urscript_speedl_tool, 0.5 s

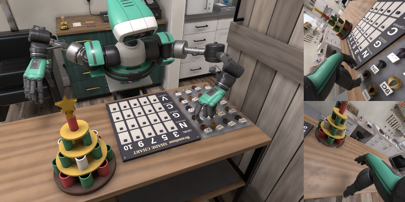R -437 479 708, 0 100 -1, -4 -1 -100, 96, tips 15 -12 123, 21 106 124, 4 106 125, -13 107 122, -28 104 102. L 224 570 654, 7 98 -18, 92 0 38, 41, tips 15 -18 124, 24 -75 125, 6 -75 125, -10 -40 66, -21 -39 60. Base. Camera 1503, 0 60 80, 100 0 0

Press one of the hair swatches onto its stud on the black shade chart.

speedl(in_tool([0.000, 0.000, 0.000, 0.00, 0.00, 0.00]), a=5) # right
rq_move(0) # right
set_thumb([0.000, 0.000, 0.000]) # right
set_index([0.000, 0.000, 0.000]) # right
set_middle([0.000, 0.000, 0.000]) # right
set_ring([0.000, 0.000, 0.000]) # right
set_little([0.000, 0.000, 0.000]) # right
speedl(in_tool([-0.028, 0.008, 0.053, 0.00, 0.03, -0.02]), a=5) # left
rq_move(145) # left
set_thumb([0.000, 0.000, 0.000]) # left
set_index([0.000, 0.000, 0.000]) # left
set_middle([0.000, 0.000, 0.000]) # left
set_ring([0.000, 0.000, 0.000]) # left
set_little([0.000, 0.000, 0.000]) # left
set_base([0.000, 0.000, 0.000])
